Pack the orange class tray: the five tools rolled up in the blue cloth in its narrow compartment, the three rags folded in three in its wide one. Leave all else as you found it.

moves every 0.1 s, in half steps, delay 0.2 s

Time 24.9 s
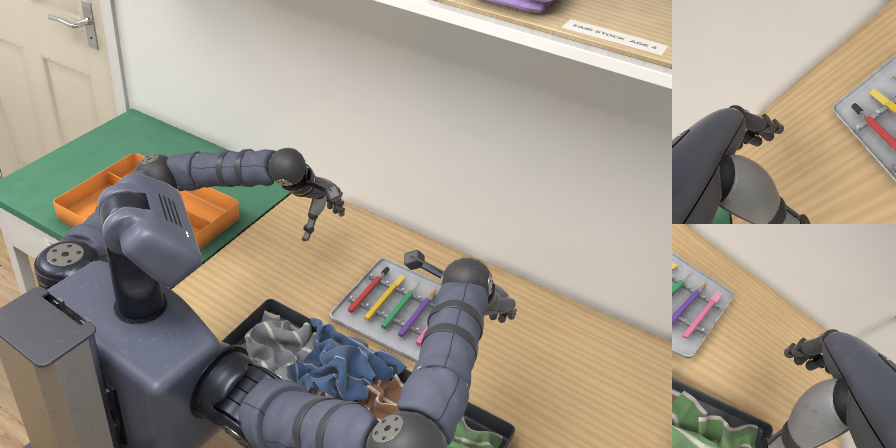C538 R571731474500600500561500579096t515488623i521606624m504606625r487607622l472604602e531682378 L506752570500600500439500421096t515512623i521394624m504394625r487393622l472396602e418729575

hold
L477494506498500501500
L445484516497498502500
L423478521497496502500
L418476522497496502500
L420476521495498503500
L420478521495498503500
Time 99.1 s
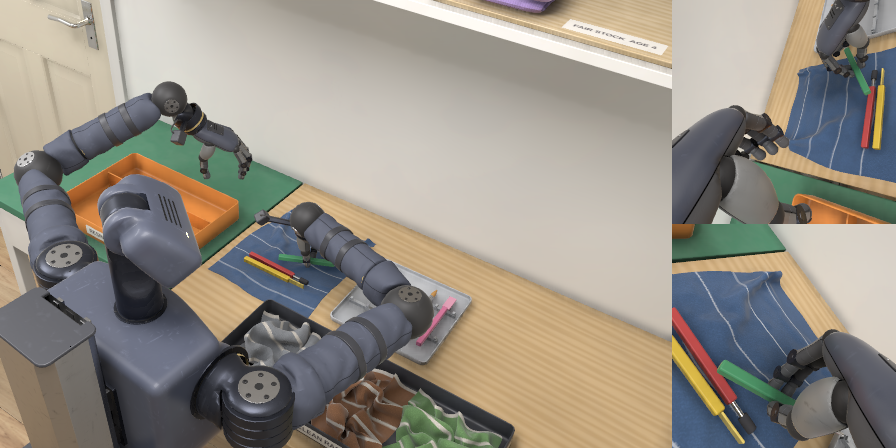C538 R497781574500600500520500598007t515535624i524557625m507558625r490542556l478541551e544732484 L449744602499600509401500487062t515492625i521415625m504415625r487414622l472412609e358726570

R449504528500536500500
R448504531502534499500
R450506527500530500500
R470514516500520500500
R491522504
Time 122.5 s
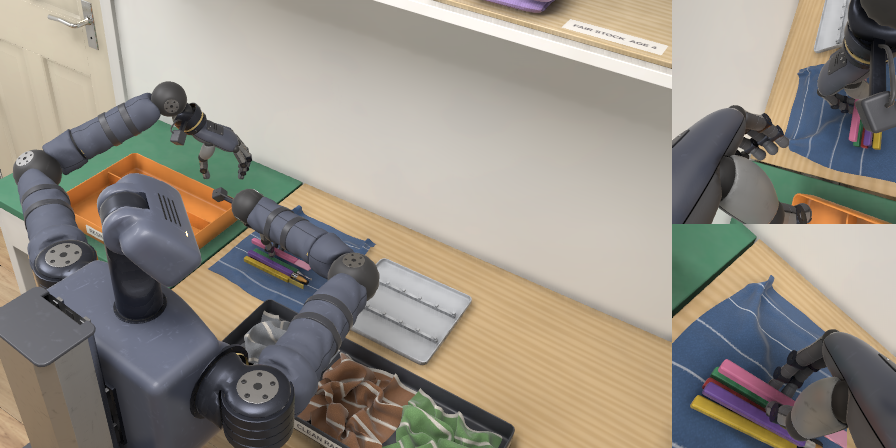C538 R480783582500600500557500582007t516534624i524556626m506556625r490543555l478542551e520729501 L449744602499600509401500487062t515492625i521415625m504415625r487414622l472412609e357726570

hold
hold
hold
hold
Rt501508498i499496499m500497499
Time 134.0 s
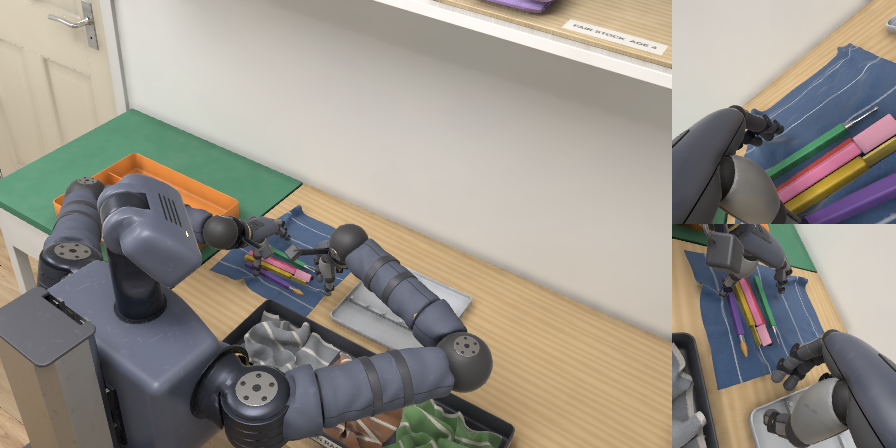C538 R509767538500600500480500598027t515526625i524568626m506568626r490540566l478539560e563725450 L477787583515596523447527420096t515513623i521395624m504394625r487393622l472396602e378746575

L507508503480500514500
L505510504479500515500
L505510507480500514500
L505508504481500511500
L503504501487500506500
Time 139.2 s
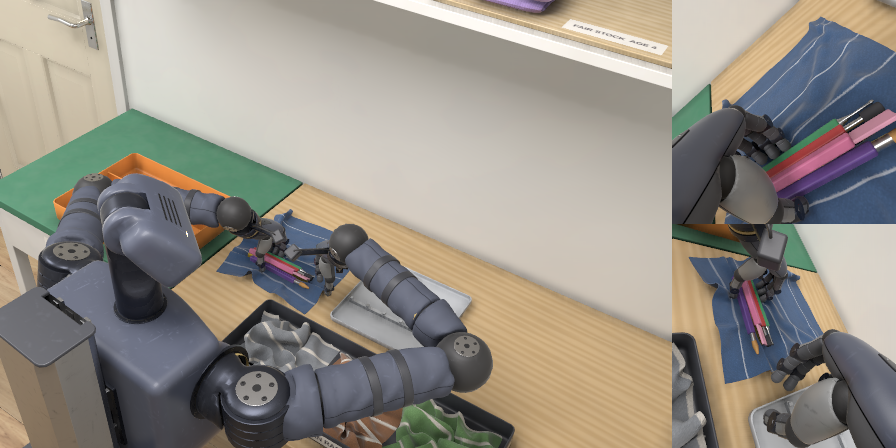C538 R509767538500600500480500598027t515526625i524568626m506568626r490540566l478539560e563725450 L477791582500600500445500416050t515485625i521420625m504420625r488420621l472418609e383744576

hold
Lt500501500
hold
hold
hold
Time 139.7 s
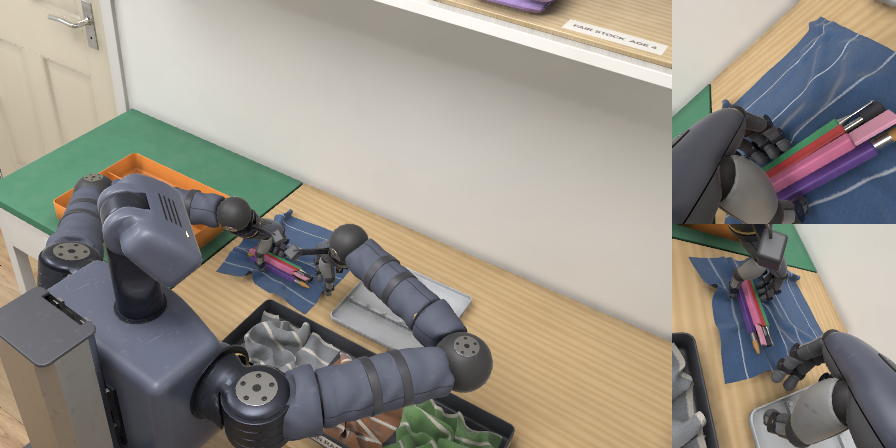C538 R509767538500600500480500598027t515526625i524568626m506568626r490540566l478539560e563725450 L477791582500600500445500416050t515485624i521420625m504420625r488420621l472418609e383744576

hold
hold
hold
L500498500t500503500i500497500m500497500r500496500l500497500
L500496500
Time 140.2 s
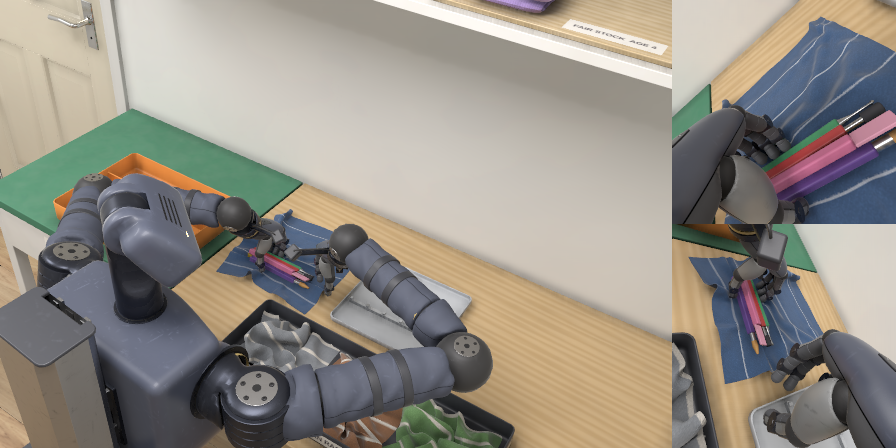C538 R509767538500600500480500598027t515526625i524568626m506568626r490540566l478539560e563725450 L477791582500600500445500416051t515486624i521421625m504420625r488420621l472418609e383744576

L499494498i500497500m500497500
L499494498
L500494500
L500492500
L500484500
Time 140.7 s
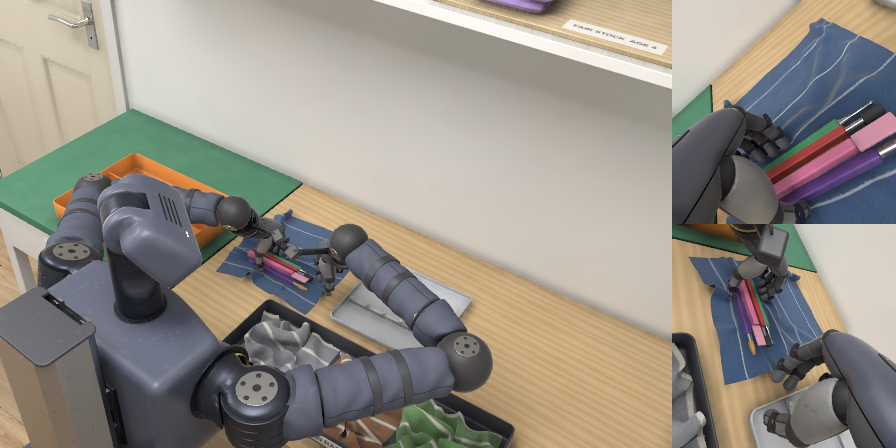C538 R509767538500600500480500598027t515526625i524568626m506568626r490540566l478539560e563725450 L476790582500600500445500416057t514489624i521418625m504417625r488417621l472415609e383744576

L500476500
L500472500
L500470500
L500470500
L500472500
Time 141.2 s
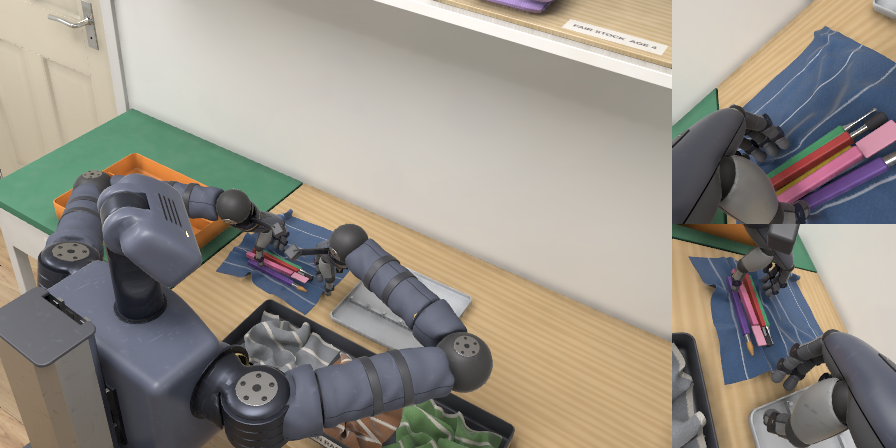C538 R509767538500600500480500598027t515526625i524568626m506568626r490540566l478539560e563725450 L476785582500600500445500416057t514489624i521417625m504417625r488416621l472415609e383742577

L499484498
hold
L500500500
hold
hold
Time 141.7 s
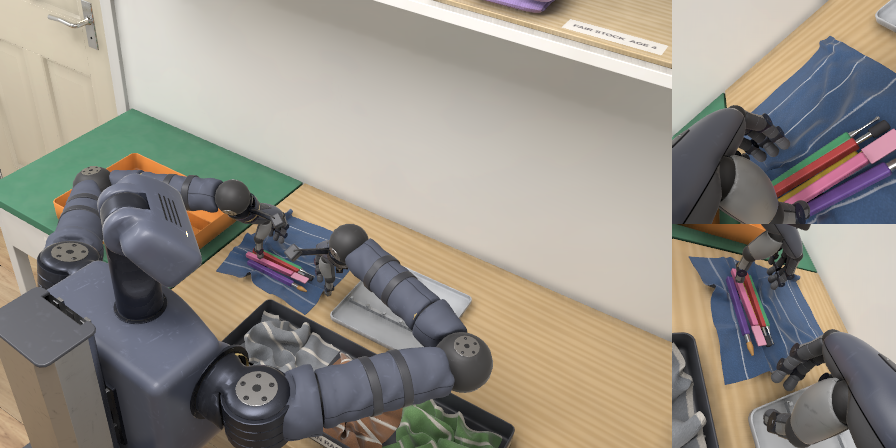C538 R509767538500600500480500598027t515526625i524568626m506568626r490540566l478539560e563725450 L476779582500600500445500416057t514489624i521417625m504417625r488416621l472415609e383740577

hold
hold
L481492501500516500500
L461484500500530500500
L451482499500534500500
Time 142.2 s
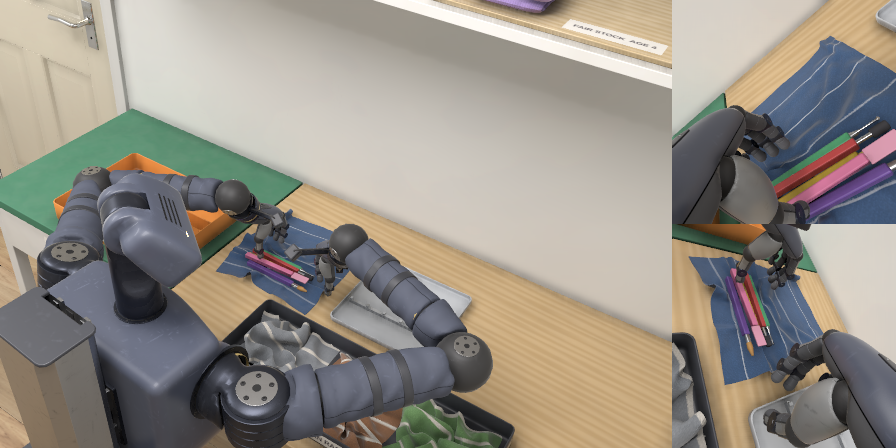C538 R509767538500600500480500598027t515526625i524568626m506568626r490540566l478539560e563725450 L476779582500600500445500416057t514489624i521417625m504417625r488416621l472415609e383740577

L454482500500534500500
L455482502500534500500
L455482502500534500500
L454484500498534501500
L454484500498534501500
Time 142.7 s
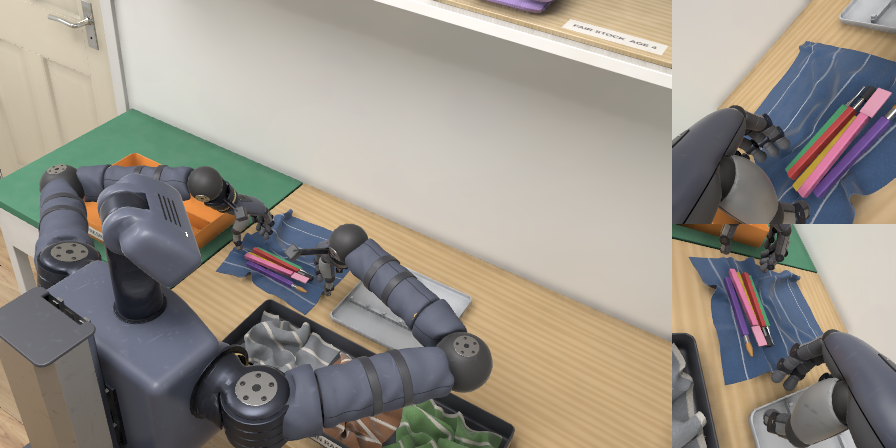C538 R509767538500600500480500598027t515526625i524568626m506568626r490540566l478539560e563725450 L465775582500600501423500437057t514489624i521417625m504417625r488416621l472415609e365737573

L455482502500536500500
L455482502500536500500
L453482503500534500500
L457484501500532500500
L474490501500520500500
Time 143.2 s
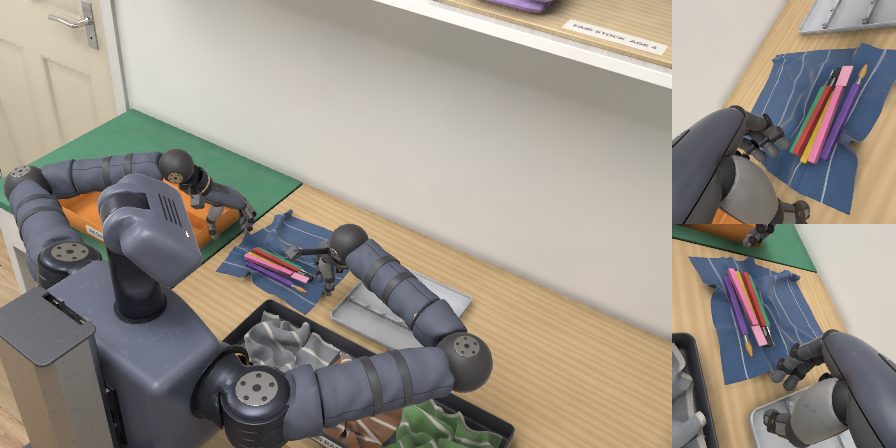C538 R509767538500600500480500598027t515526625i524568626m506568626r490540566l478539560e563725450 L453770582500600500406500465057t514489624i521417625m504417625r488416621l472415609e351733566

hold
L500502500
hold
hold
hold
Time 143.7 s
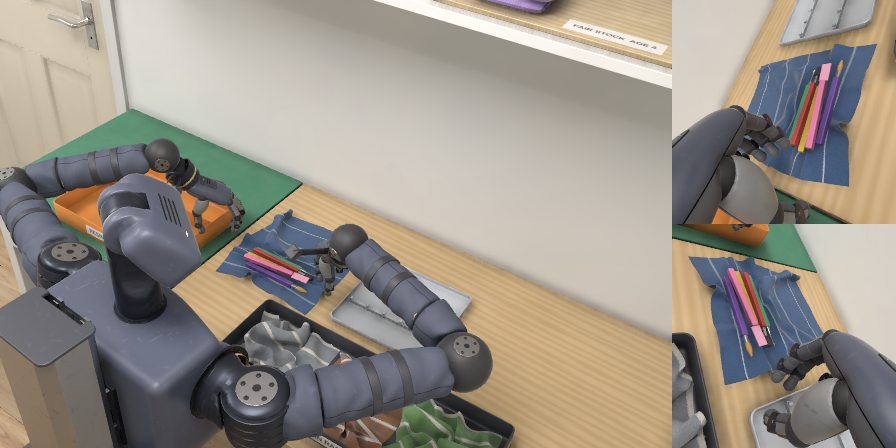C538 R509767538500600500480500598027t515526625i524568626m506568626r490540566l478539560e563725450 L447768582500600500402500480057t514489624i521417625m504417625r488416621l472415609e346732563

hold
hold
hold
Lt501503501i500496501m500498500r500502500
Lt501511501i501489501m501492501r500517494l501508500
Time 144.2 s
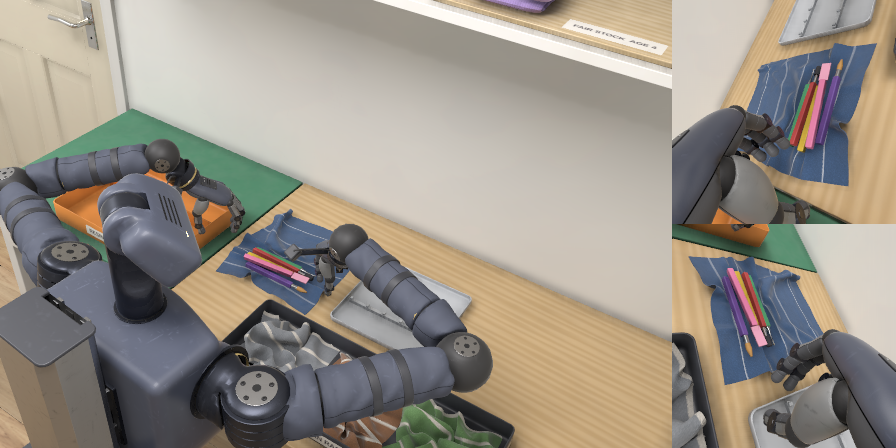C538 R509767538500600500480500598027t515526625i524568626m506568626r490540566l478539560e563725450 L447768582500600500402500480057t514489624i521417625m504417625r488416621l472415609e346732563

Lt500518500i502481500m502484501r501535478l504531493
Lt500519498i503482498m502480500r502540456l507544472
Lt500513498m502484499r502526455l505536454
Li501496499l503516459
Ll501503479
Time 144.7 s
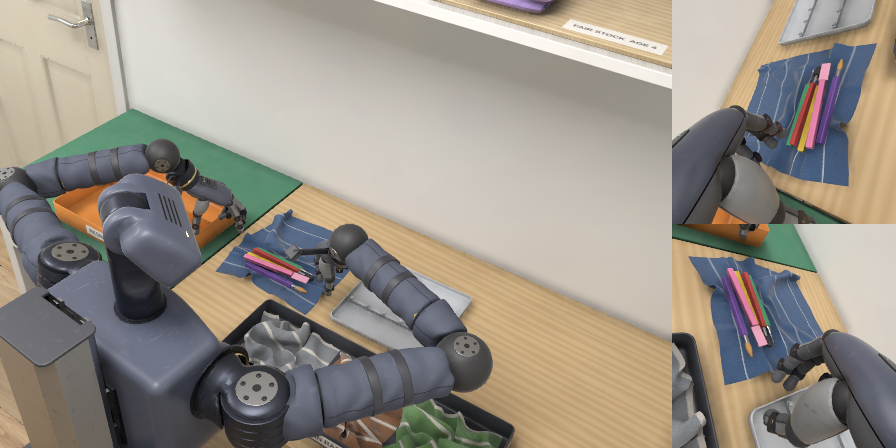C538 R509767538500600500480500598027t515526625i524568626m506568626r490540566l478539560e563725450 L447768582500600500402500480090t515505625i523398626m505402626r489451600l476445602e346732563

Lt500501500
Lr500500498l500500498
Lr500500498l500500498
Lr500500498
Lr500500498l500499499
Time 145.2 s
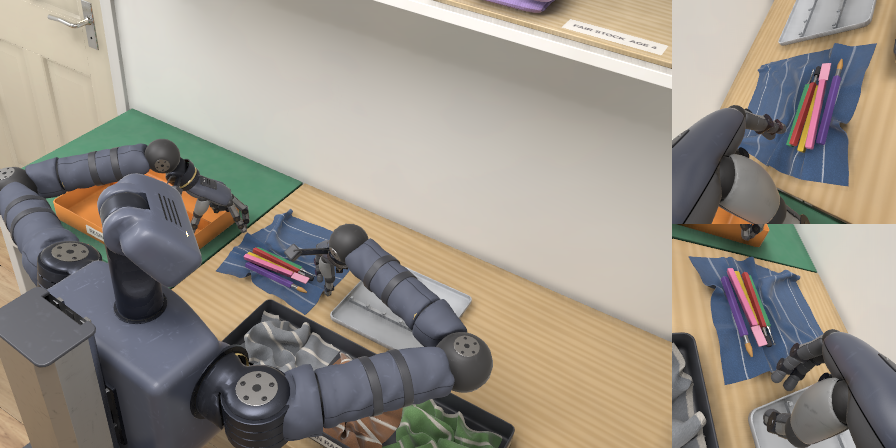C538 R509767538500600500480500598027t515526625i524568626m506568626r490540566l478539560e563725450 L447768582500600500402500480096t515512623i524396625m507394625r490460569l479462562e346732563

hold
Ll500499499
Lr500499499
hold
Rt500501500i499499500m500499500 Lt500494502i500504501m500504500
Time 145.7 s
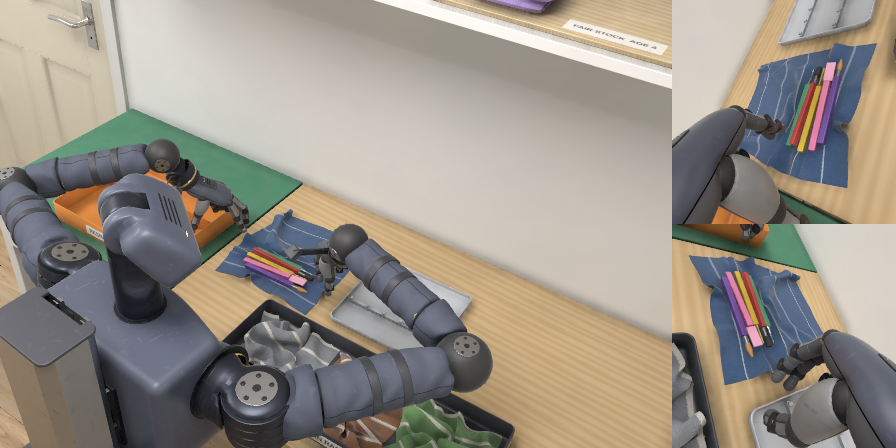C538 R509767538500600500480500598027t515526625i524568626m506568626r490540566l478539560e563725450 L447768582500600500402500480096t515512623i524396625m507394625r490460567l479461560e346732563

R495502503 L501502497t500487502i500512501m500512500
R490506507 L501504494t500487501i500511500m500512500
R487508509 L503506493499500498500t500489500m500512500
R487508509503500501500 L504506495i500507499m500512500
R487508509 L504506495501500497500i500511500m500512500
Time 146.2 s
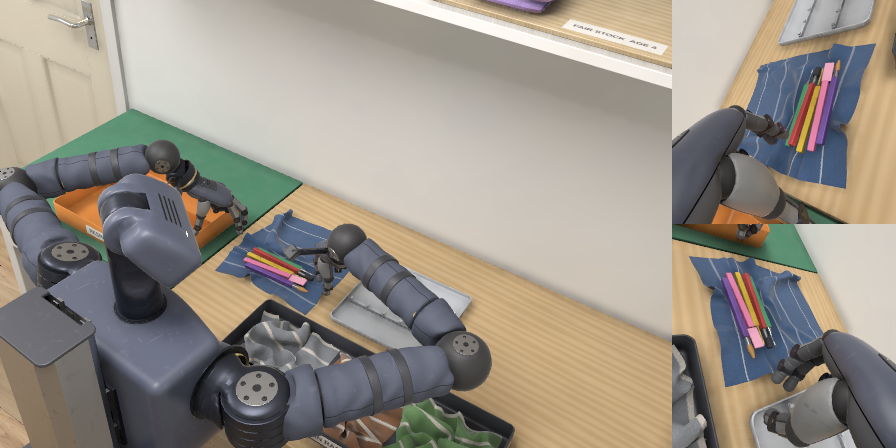C538 R508767539500600500480500598025t515527625i523567626m506567626r490540566l478539560e562725452 L447769582500600500402500480083t515503625i524407627m507403625r490460566l479461560e346732563

R486508507 L503506493t500498498i500512500m500512500
R486508507 L503506493t500492499i500511500m500512500
R488508508503500501500 L503506493t500489500i500512500m500512500
R488508508 L503506493t500489500i500512500m500512500
R486508507 L503506493501500497500t500489500i500506500m500505500
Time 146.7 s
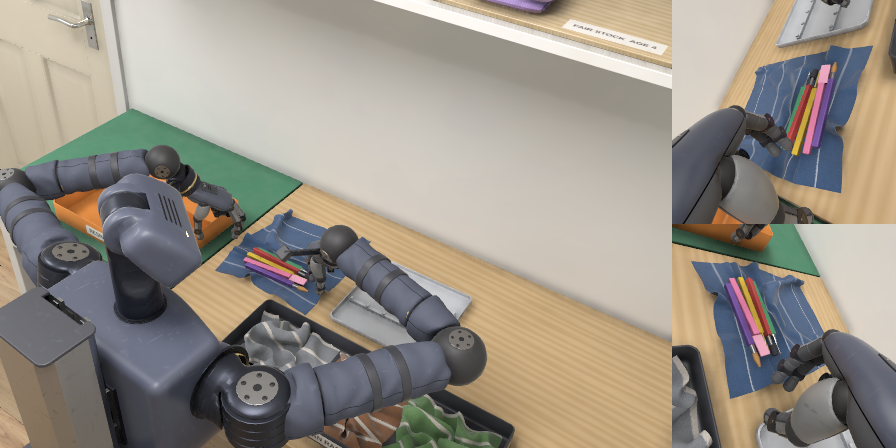C538 R504770541500600501480499598025t515527625i523567626m506567626r490540566l478539560e561726455 L448770580502600500402502480058t515494624i524421625m507421625r490460566l479461560e345733562

R487506509 L504506495t500489500i500505500m500505500
R488506508 L502506496t500490500m500502500
R488508508503500501500 L503506493t500495499i500506499m500506499r500500499l500500499
R488508508 L503506493t500498500i500501500m500501500r499500500l501500500
R486508507 L503506493501500497500t500495499i500502499m500502499l501500500
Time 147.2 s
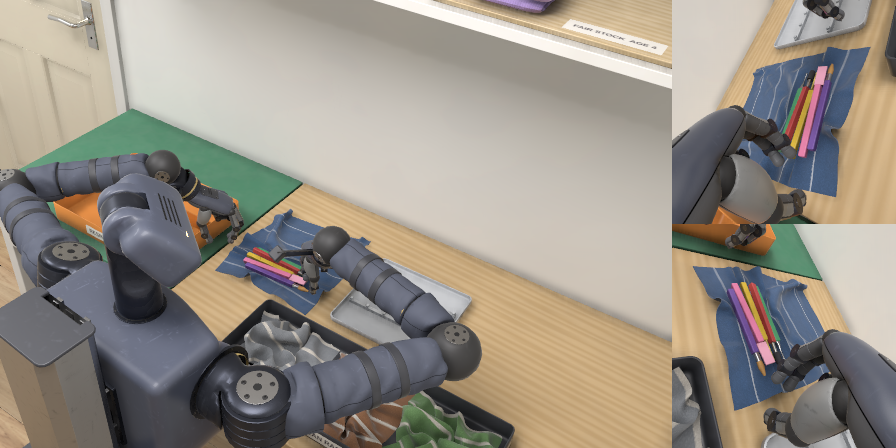C538 R501772544500600502480498598025t515527625i523567626m506567626r490540566l478539560e560728459 L448772579503600501402503480030t515477624i524432626m506433625r490460566l479461560e345733562

R487508509 L503506493t501488497i499504498m500504498r500500498l500500498
R487508509 L501506494t500499500i500499500m500498500r501500500l500500501
R488506508503500501500 L504506495i500497501r500500501l500500501
L502504496l500500501
R498500501
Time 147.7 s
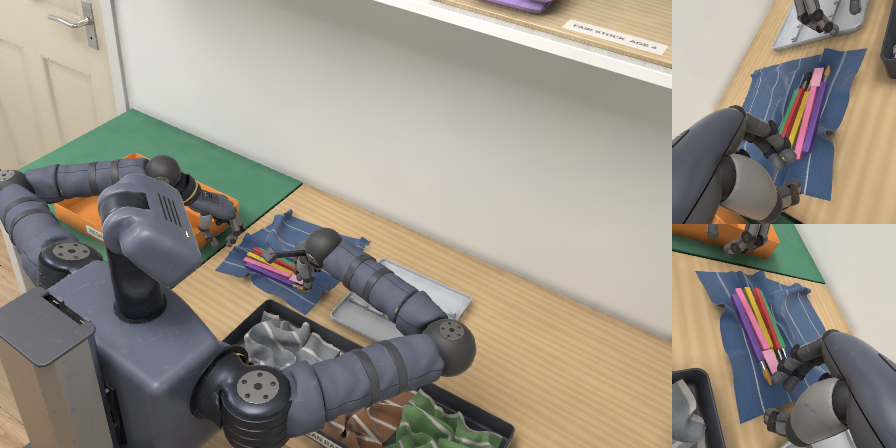C538 R497774546499600504480496598025t515527625i523567626m506567626r490540566l478539560e558729462 L449774577504600501402504480015t516467622i523437624m507437624r490460565l479461558e345733562

hold
hold
R500512500 L500512500
R500524500 L500522500
R500528500 L500526500
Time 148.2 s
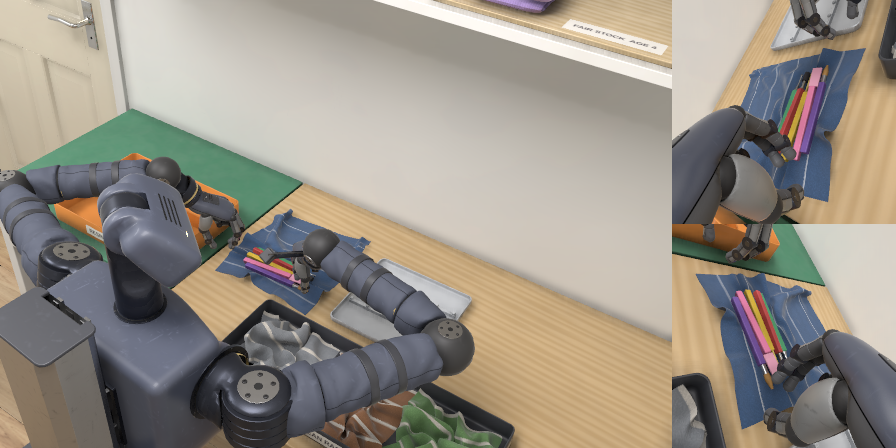C538 R496774547499600505480495598025t515527625i523567626m506567626r490540566l478539560e558730463 L449775577504600501402504480025t515473624i523433625m507433625r490460566l478461560e345734562

R500526500e498508501 L500526500
R500526500 L500526500
R500526500 L500526500
R499526498 L502528499
R500526500 L500526500
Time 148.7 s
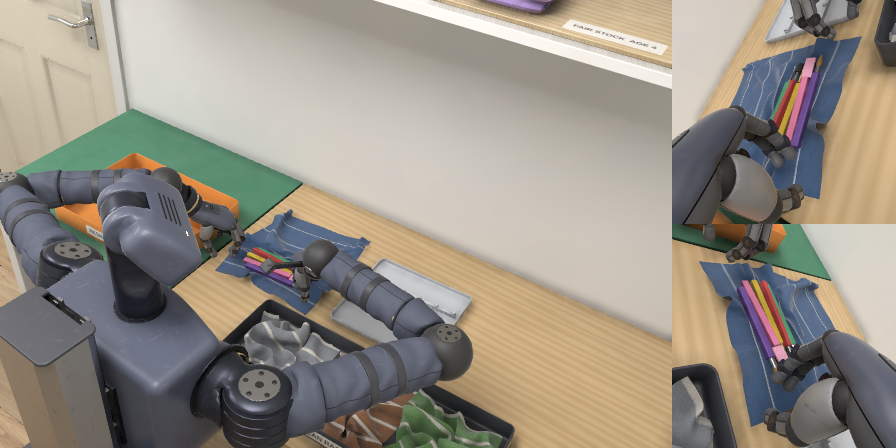C538 R496782547499600505480495598025t515527625i523567626m506567626r490540566l478539560e558733463 L449782577504600501402504480025t515473624i523433625m507433625r490460566l478461560e345735562

R502526499 L500526500
R502526499 L500524500
R500518500 L500518500
R500512500 L500512500
R499508498 L500510500
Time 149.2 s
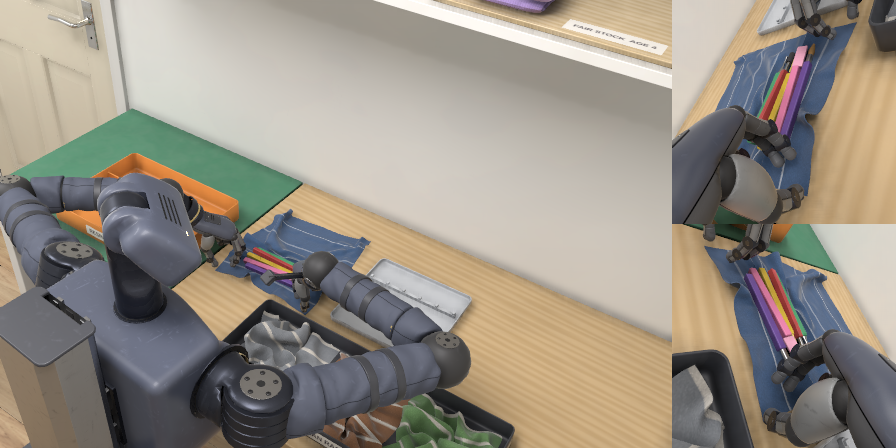C538 R497789547499600505480495598025t515527625i523567626m506567626r490540566l478539560e558737462 L450789577504600501402504480025t515473624i523433625m507433625r490460566l478461560e345737562

R499508498 L500508500
R500508500 L500508500
R500508500 L500508500
R500506500
hold
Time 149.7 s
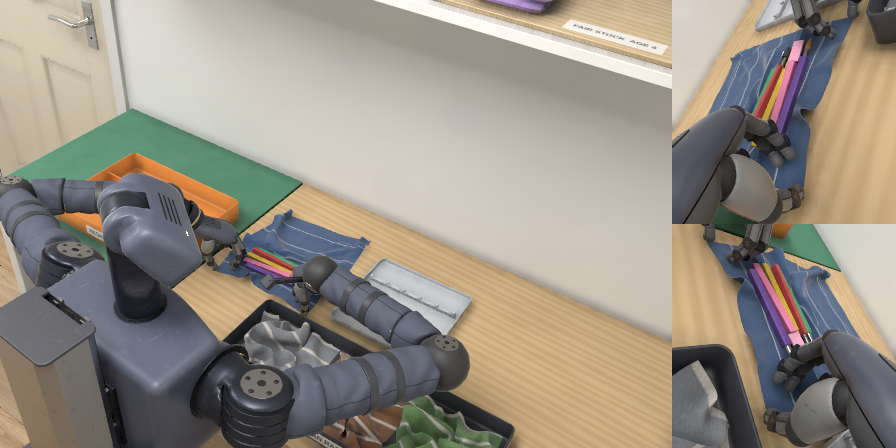C538 R496791547499600505480495598025t515527625i523567626m506567626r490540566l478539560e558739462 L450791577504600501402504480025t515473624i523433625m507433625r490460566l478461560e345737562

hold
Rt500506500i500493500m500494500 Lt500496500i500505500m500504500
hold
Ri500493500m500494500 Li500505500m500505500
Rt500507499i500493499m500494499 Lt500497500i500505500m500505500
Rt500507499i500493499m500494499 L500504500i500505500m500505500
Ri500493500m500495500 Lt500497500i500505500m500505500
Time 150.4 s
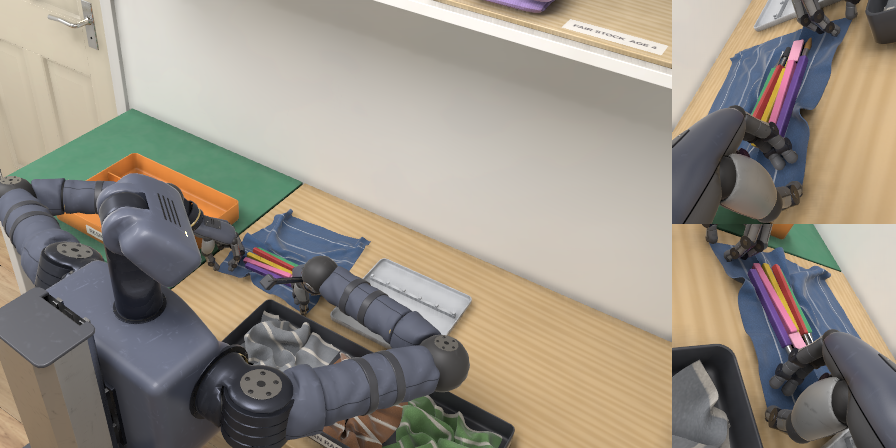C538 R496791547499600505480495598015t515530625i523560626m506561626r490540566l478539560e558739462 L449791577504600501402504480017t515470624i524438625m507437625r490460566l478461560e345737562

Rt501505500i500495500m500496500 Li500506499m500505500
Rt501504500i500494499m500496500 Lt500497500i500506499m500505500
Rt500505500i500494498m500495500 Lt500497500i500505500m500505500
Rt500506500m500495500 Lt500497500i500504500m500505500
Rt500506500m500495500 Lt500497500i500504500m500505500
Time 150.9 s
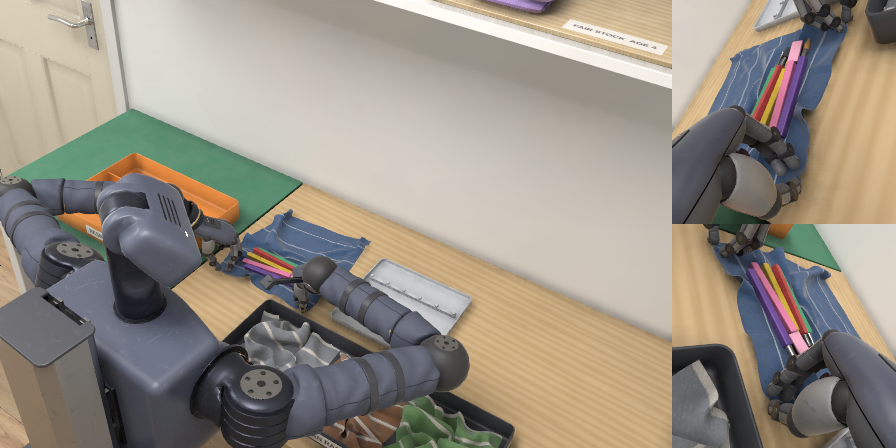C538 R496791547499600505480495598001t515537625i524551626m506554625r490540566l478539560e558739462 L449791577504600501402504480007t515466624i524446625m507444625r490460566l478461560e345737562

Rt500507500m500496500 Lt500497500i500505499m500505500
Rt501508499 Lt500497500i500504499m500505500
Rt501509497i499499500m499496498 Lt500496500
Rt502522491i497492497m498490494r500500497l501500498
Rt504534485i494485494m498485491 Lt500495500
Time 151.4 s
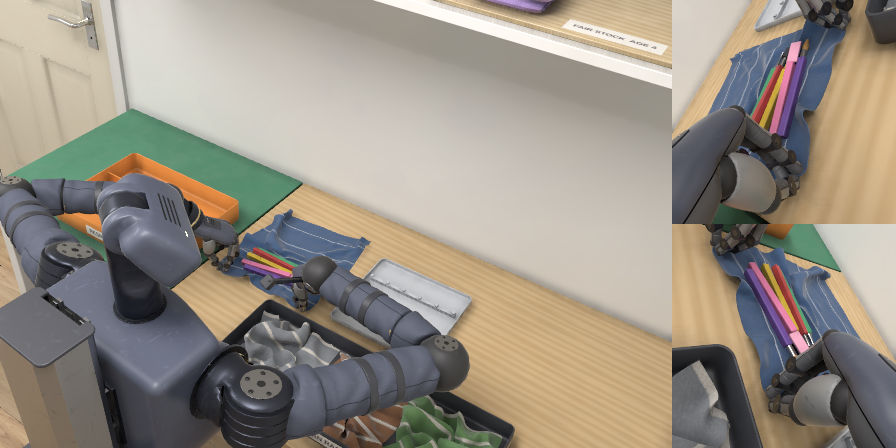C538 R496791547499600505480495598000t514540626i524548625m507549626r490540566l478539560e558739462 L449791577504600501402504480000t515462624i524452625m507452625r490460566l478461560e345737562

Rt504536483i494484493m499483490r500500497l501501497 Lt500495500
Rm500486491r500500497l501500497 Lt500494500
Rt503524486m499491494r500500497 Lt500493500
Rr500500497l500500498 Lt500492499i500498501
Rr500500497l500500498 Lt501486495i498504499m499507496r500500499l501500499
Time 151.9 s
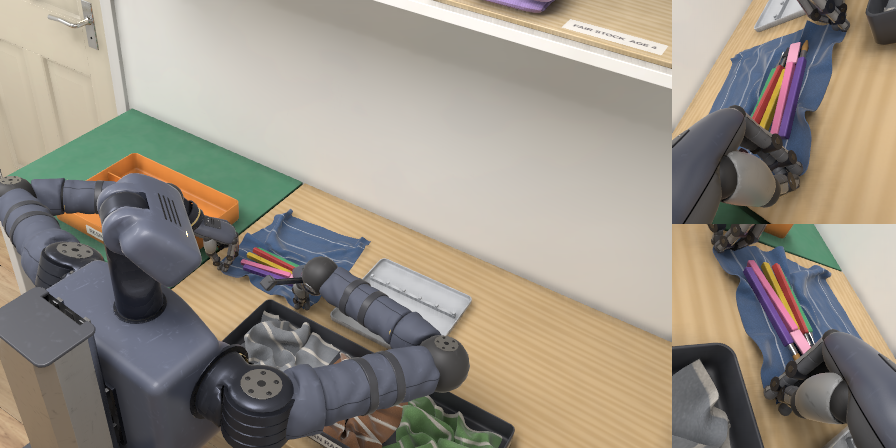C538 R496792547499600505480495598000t515553622i525547625m505539621r490540563l479540557e558740462 L449791577504600501402504480000t515461625i524452625m507452626r490460566l478461560e345737562

Rl500500498 Lt502472488i496512495m498513492r500500497l501500497
Rr500501497l500501498 Lt504463482i494517492m497517489
Rl500501498 Lr500500497
Lt503468483r500500497l501500498
Rr499501499l500501499 Lt504470484l501500498
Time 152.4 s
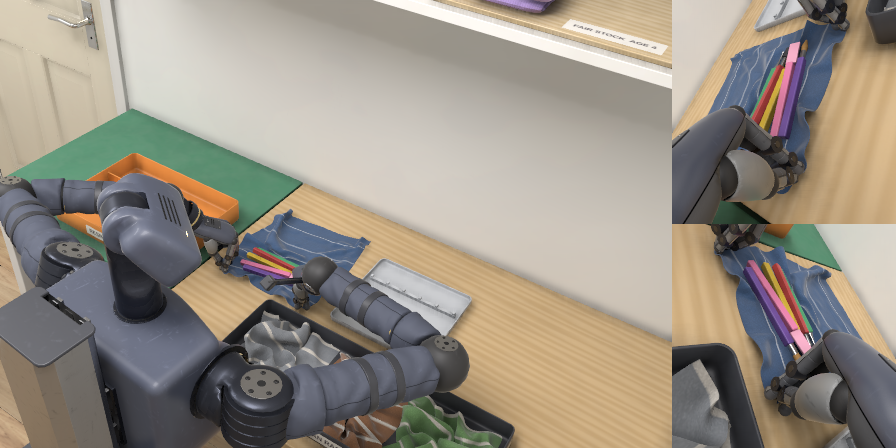C538 R496792547499600505480495598000t515553622i525547625m505539621r491540559l479540553e558740462 L449791577504600501402504480000t516454625i526453625m506453625r490460564l479461557e345737562

Rr499501499l500501499 Lr500500497l500500498
Lr500500497l500500498
Rr500501499 Ll500500498
R501498502 L501500502r500499497l500499498
R503492505r500501499 L502494503l500499498
R505486507 L505486507e503488505
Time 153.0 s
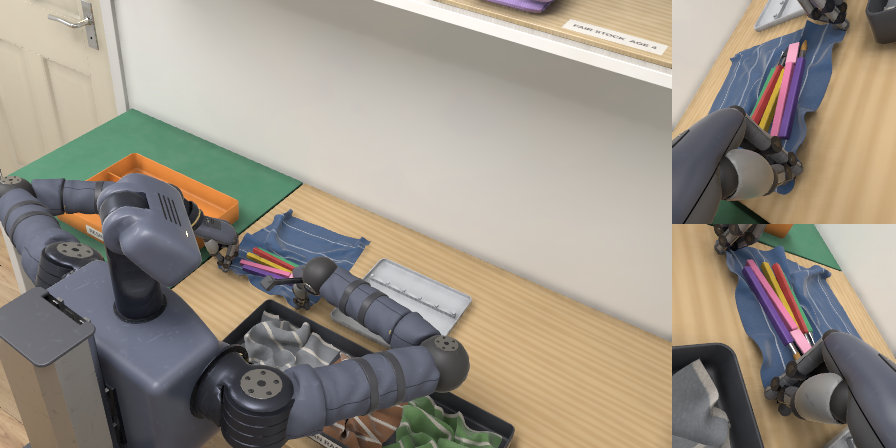C538 R496792547499600505480495598000t515553622i525547625m505539621r490542556l478541551e558740462 L450792577504600501402504480000t515452624i524452625m506454625r490460559l479461554e345737562

R505482507 L505482507r500499499l500499499e503488505
R505482507m499494496r500501500e499482506 L505482507l500499499e502494503
R503482508 L505484507r500499499l500499499e504502502
R503484508 L505484507r500499499e505498504
R505484507t500490503i499504501m501511505r500499503l501499503 L505486507r500499499e502496503
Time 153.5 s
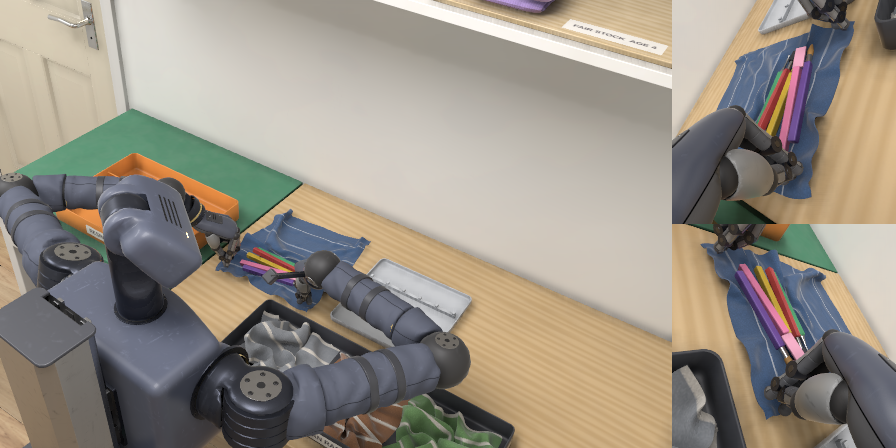C538 R497788548499600505480495598000t515553622i525547625m505539621r490543556l478541551e558737463 L451788578504600501402504480000t515452624i524452625m506454625r490459557l478459552e346736563

R505488504r500498506l501498505 L503488505t500505500i499498500m501496500r500500502l501501502
Rr500498507l501498506 L501494502r500501505l501502505
R500498500t499493501i499500500m500509504r500499505 L500498500r500501507l501502506
Ri500499500l500500502 Lt500492496i498506498m499503498r500500502l500500502
Rt498492501i501500500m500509505 Lr500500497l501499498
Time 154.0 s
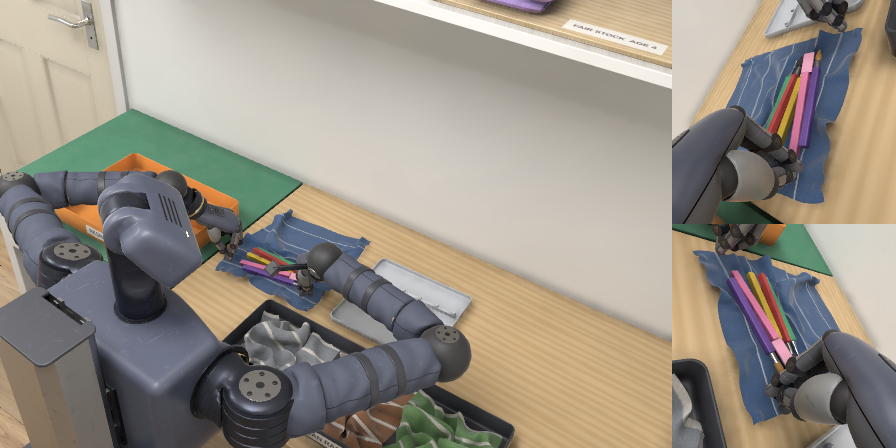C538 R498785550499600505480495598000t516552622i525550625m505540621r490541561l479540556e558735463 L451785580504600501402504480000t516454624i525449626m506452625r490459558l479460553e347735563

Rt498493501m499509506 Lt500500499i500502499m499499500r500500497l501499498
Rt498492501i501501500 Li500501500m499498501r500500497l500499498
Rt497494501 Lr499499500
Rt497495501i501502501m498510506r500500499l500500499 Ll500500501
Rr500500498l500500498 Lt501500500i500501500m499498501l501501501
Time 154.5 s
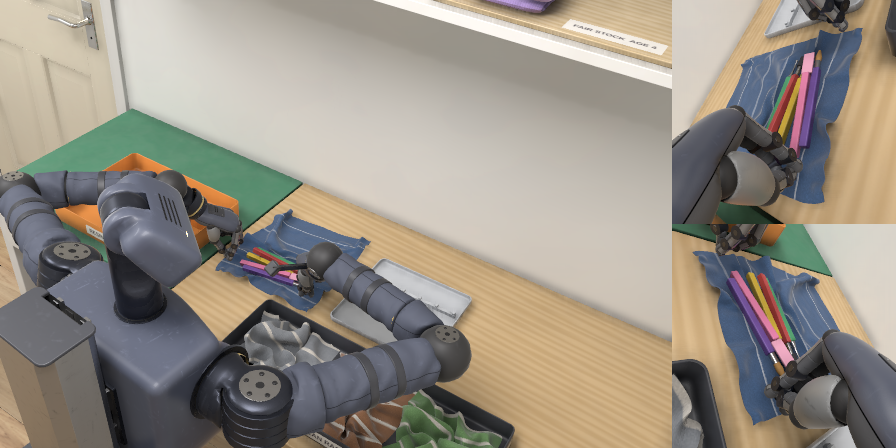C538 R498785550499600505480495598000t515551620i525548625m505539619r490541564l479539558e558735463 L451785580504600501402504480000t516454622i525449626m505451624r490459559l479459554e347735563

Rt497495501 Lt500507502i501492502m499501499r500500501
Ri501502501m498510507r500500498 Lt500523504i501474503m499508485r500501502
Ri502502501l501501499 Lt498544503i497458501m500509466r500502503l500500502
Rt496494501m497510507 Lt498548500i492455497m499502456r500502504l500501504
Lt500536497i491466494m500496470
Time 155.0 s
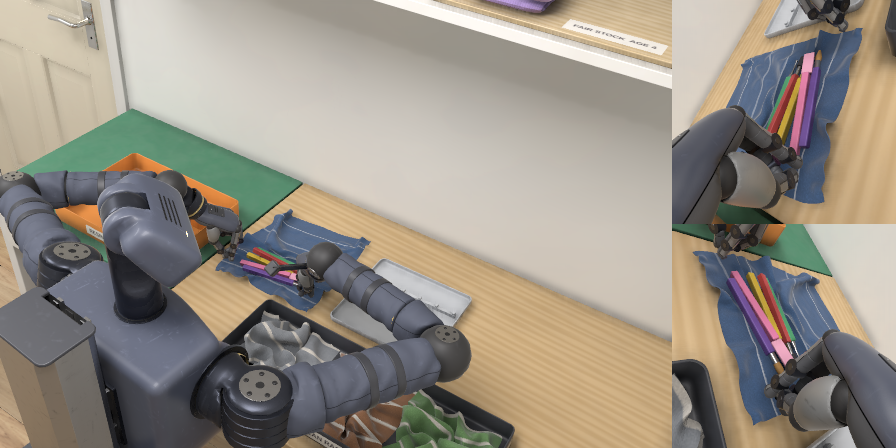C538 R498785550499600505480495598000t515551620i526549625m505539620r490541562l478539556e558735463 L451785580504600501402504480000t516460624i526441628m505454621r490459560l479460554e347735563

Ri501503501 Li494480495m502494485r500500502
Lt501510497i497490496r500500502l500500502
Li498494498
Lt500503499m501500498r500500502
Lt500501500i499498499r500499501
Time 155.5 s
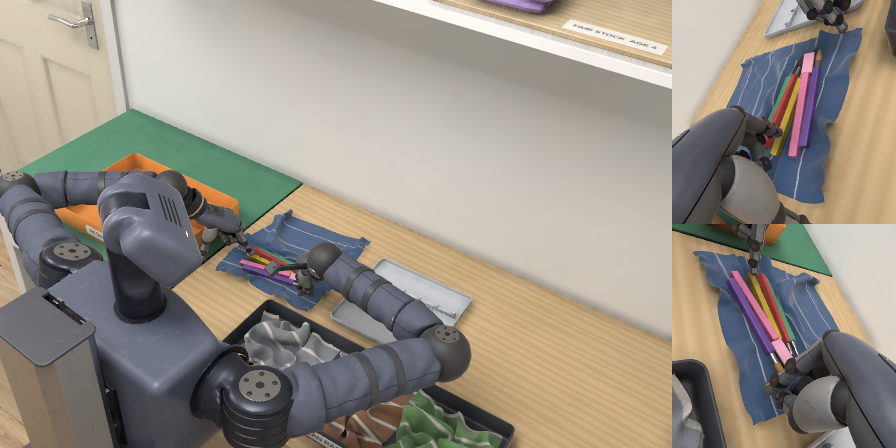C538 R498785550499600505480495598000t515550619i527551626m503545625r490541561l479540555e558735463 L451785580504600501402504480069t515510623i517396625m505455577r490460564l479461558e347735563

Rt497498500
Rt497497500i501503501m499501500
Rt496482505i502515503m499496494 Lm500501500
Rt494464506i500533503m499490478r500500501l500500501
Rt495445504i493546499m501492462r500500502l500500502 Lt500499500m500501499
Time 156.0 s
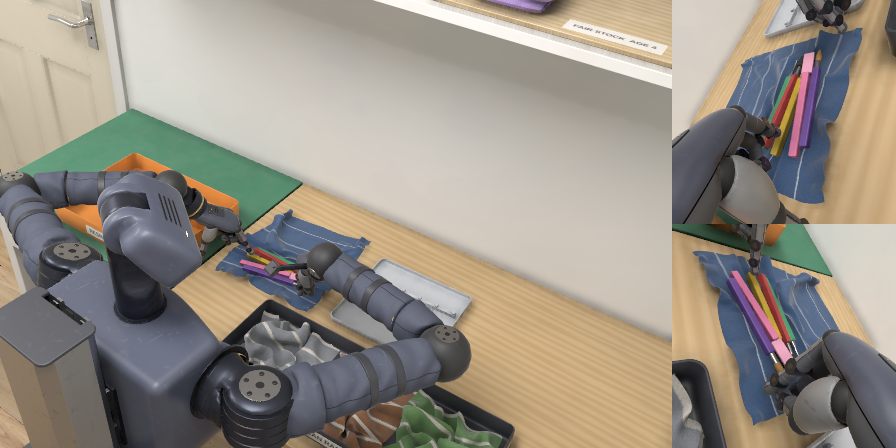C538 R498785550499600505480495598000t514550618i527552626m502547625r490541561l479540555e558735463 L451785580504600501402504480072t515513623i516397625m506455575r490460566l478461560e347735563

Rt493449499i491538496m499500458r500501503
Rt501468496r500500502l500500502
Rt503485497i496511497m500504490r500500502l500500502
Ri495505498m501502496
Rt501498500r500500502l500499501
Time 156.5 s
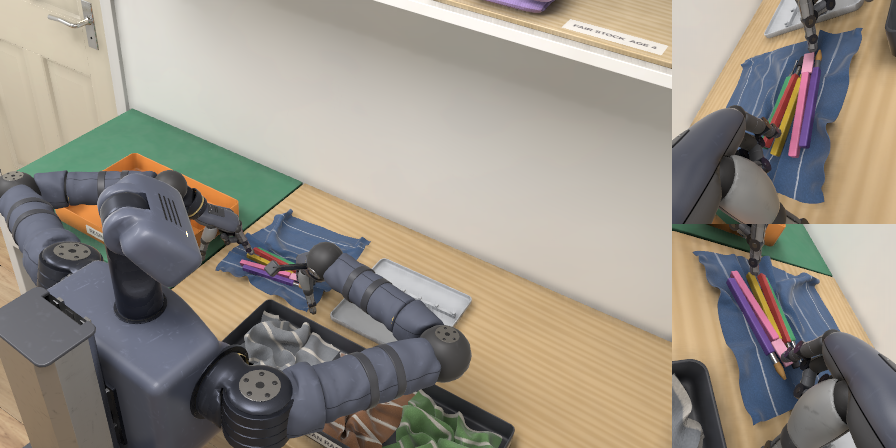C538 R498785550499600505480495598064t509492622i521601626m503541579r490542564l479540557e558735463 L451785580504600501402504480070t515512623i516397625m506456574r490460566l478461560e347735563

Rt502500501r500499501
Rm501501499l500499501
R500500500500498500500t502514502i499495502m501500499r500499501 L502500499500502500500t500488502i499506501
R498500501500492500500t501518502i499488502 L501500497500510500500t500482502i499512501
R497500499500486500500t501516501m501500500 L502500496502516499500t500483501
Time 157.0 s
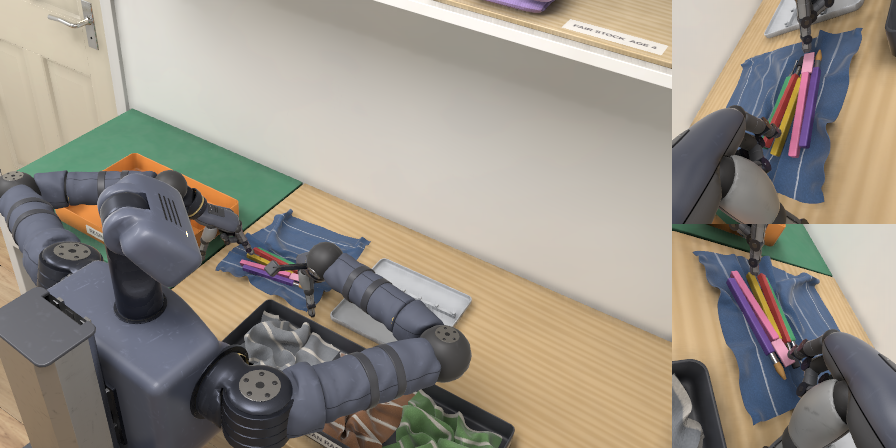C538 R498785550499600505480495598073t513487622i516606624m504543575r490540566l478539559e558735463 L451785580504600501402504480070t515512623i516397625m506456574r490460566l478461560e347735563

R496500501500482500500t501513500i499487500m501500500 L502500496502518499500t500488500i500506499
R496500501500482500500t501513500i500490499 L502500496500518500500t500488500i500506499
R494500499500482500500t501512500i500490499 L502500496498516501500t500492500i500509499
R494500499500482500500t500505500i500488500 L502500496500516500500t500494500i500511500
R496500501500482500500t500503500i500494500 L502500496500518500500t500497500i500506500
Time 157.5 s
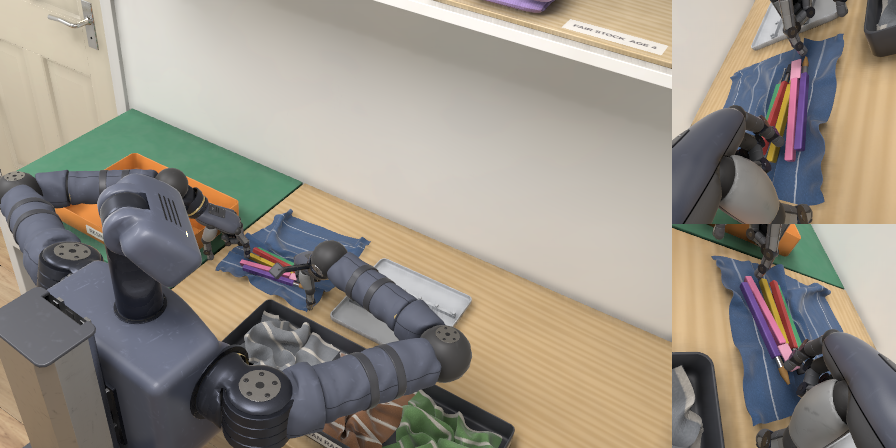C538 R497785550499600505468495595042t515509624i515588625m506543575r490540566l478539560e558734463 L452785579504600501400504493043t515491624i515411626m506456574r490460566l478461560e348736564

R496500501500482500500t500502500i500495500 L501500494500518500500t500498500i500505500
R496502501498484501500i500496500 L501502494500518500500t500498500i500504500
R494502499498484501500t500499500i500499500 L502502496500518500500i500504500
R494500499500482500500t500503500i500496500 L502500496500516500500t500501500i500501500
R497500499500482500500t501512498i501488498m500500497r500500497l501500498 L502500496500516500500t500496500i500504500
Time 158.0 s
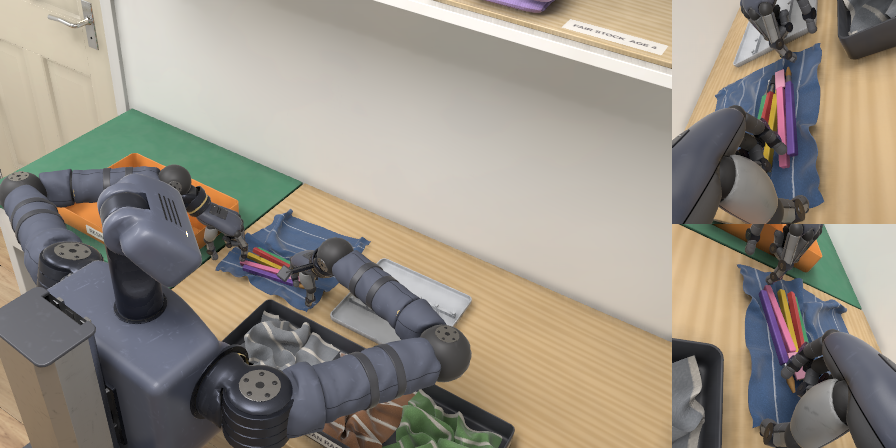C538 R496785550498600504453496588029t515517624i515578625m506543575r490540566l478539560e558735463 L452785577504600500401504509030t515484624i515422625m506456574r490460566l478461560e349736565

R497500499500482500500t500501500i500499500m501500500r499500500l501500500 L502500496500518500500t500499500i500501500
R494502499500482500500 L502500496500518500500i499500500
R494502499500484500500m500500502r500500501l500500501 L502500496500518500500i500499500
R494500499500484500500e497494507 L502500496500516500500i500499500
R496498501499482498500i500501500 L501500494498516501500
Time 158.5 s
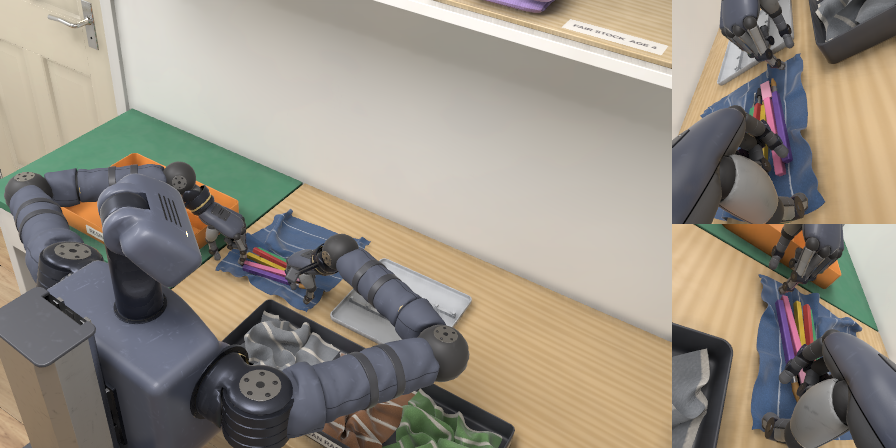C538 R495785550497600503438496579023t515520624i515573625m507543574r490540566l479539559e557736464 L453785576504600499403504526027t515482624i515425625m506456574r490460566l478461560e352738566

R496500501499482498500 L501500494501518502500
R494502499500482500500 L502500496501518502500
R497500499501486502500 L502500496500516500500
R499500498500492500500
R500500500
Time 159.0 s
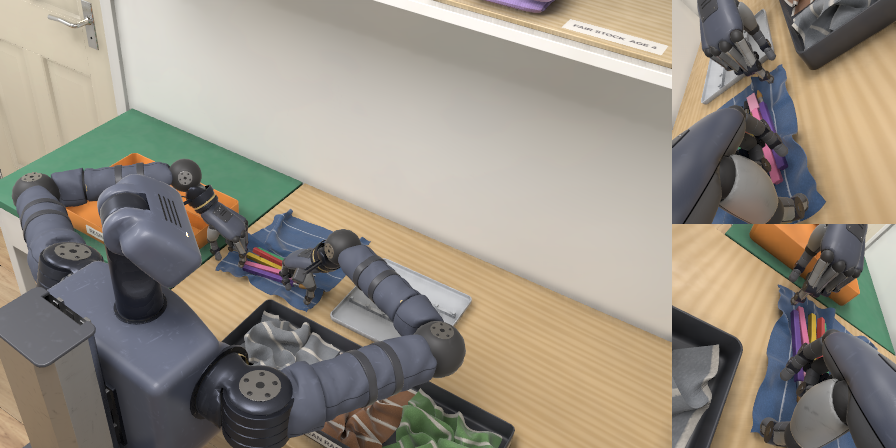C538 R493786550498600503426496567027t515517624i515576625m506543575r490540566l479539560e556736467 L453786575503600499409503541028t515483624i515424625m506456574r490460566l478461560e355739568

hold
hold
R500508500 L500508500
R500514500 L500514500
R500518500 L500518500
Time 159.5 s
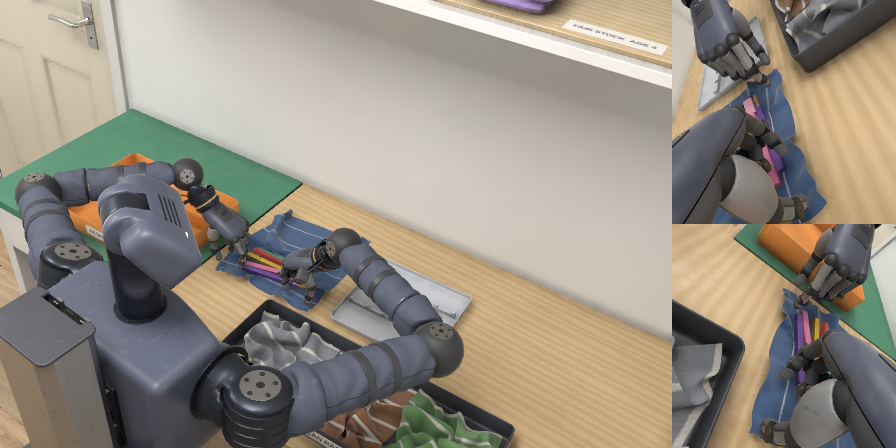C538 R493785550498600503424496565027t515517624i515576625m506543575r490540566l479539560e555737467 L453786575503600499411504544028t515483624i515424625m506456574r490460566l478461560e356739568

R500518500 L500518500
R501514497 L500514500
R502510499 L500510500
R500510500 L500510500
R498510501 L500510500
